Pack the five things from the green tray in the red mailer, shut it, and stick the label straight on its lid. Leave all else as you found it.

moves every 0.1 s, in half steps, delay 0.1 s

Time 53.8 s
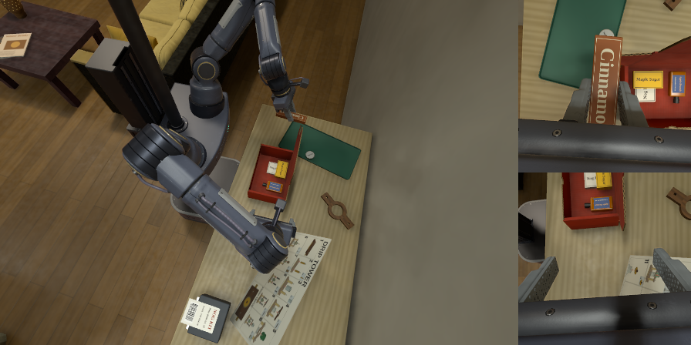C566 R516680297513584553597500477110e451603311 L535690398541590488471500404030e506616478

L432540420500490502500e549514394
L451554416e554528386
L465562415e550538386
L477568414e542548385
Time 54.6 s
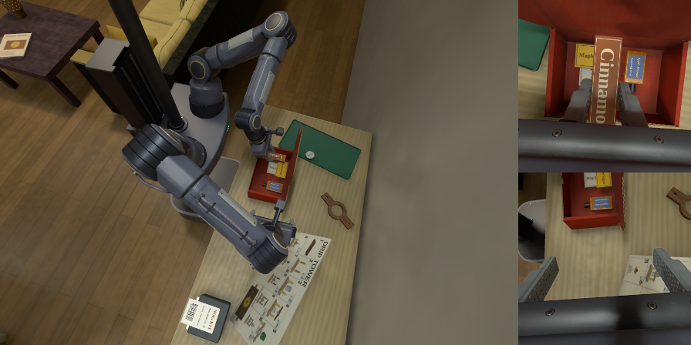C566 R516680297513584553597500477110e450603311 L520713364541591491477500403030e521629437

L500570422e503560416
L500542452e500540450
L499514484
hold
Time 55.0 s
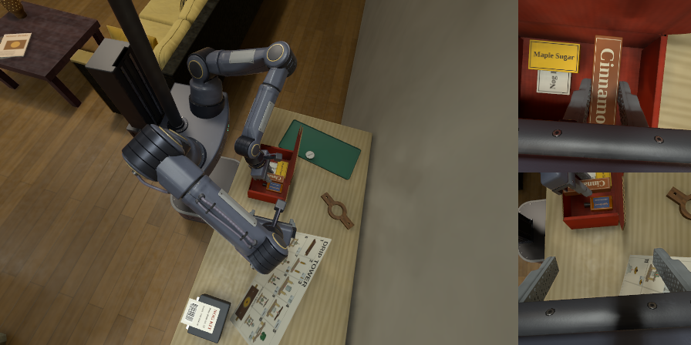C566 R516680297513584553597500477110e450603311 L520727349541591491477501403030e522641421

R498498504
hold
hold
L502536502
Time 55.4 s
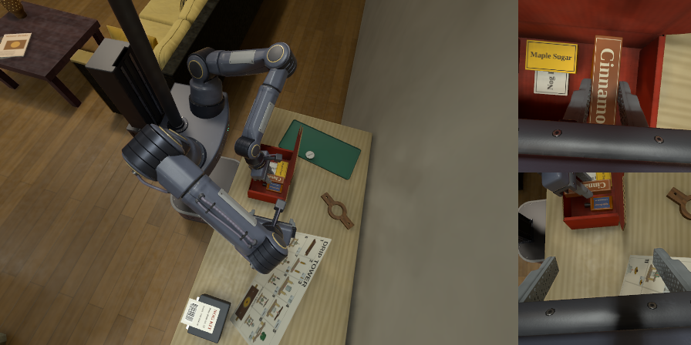C566 R516680297513584553597500477110e450603311 L520727349541591490477500403030e523641421

L506574500500500498500
L506588500
L504570500498500500510
L500542504
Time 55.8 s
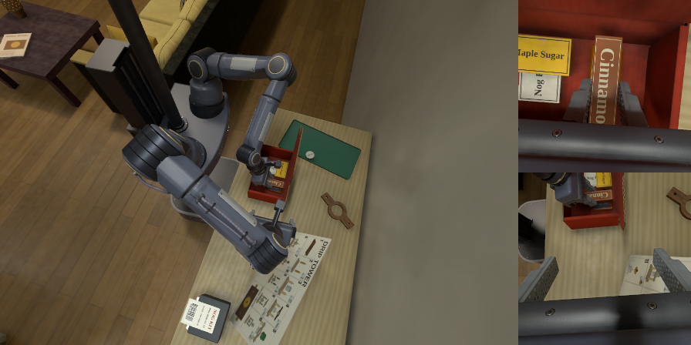C566 R516680297513584553597500477110e450603311 L521741349541591491477500403030e524647417

L500518504
hold
hold
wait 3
L492454503
